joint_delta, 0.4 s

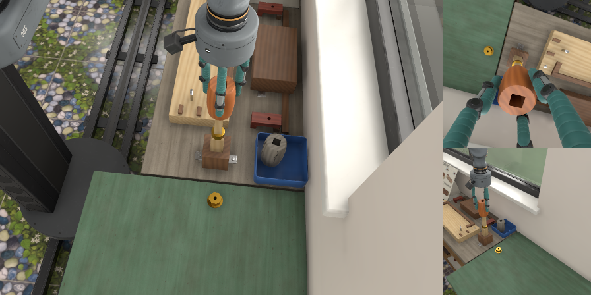R joints -21 43 32 102 -14 53 -96, 555 -84 275, 1 0 -100, -86 50 -1, 56. Torso joints 864. Base. Camera 564 -538 872, 0 49 -87, 99 9 5

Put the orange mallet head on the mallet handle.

R488516570520530394531462 B500500500
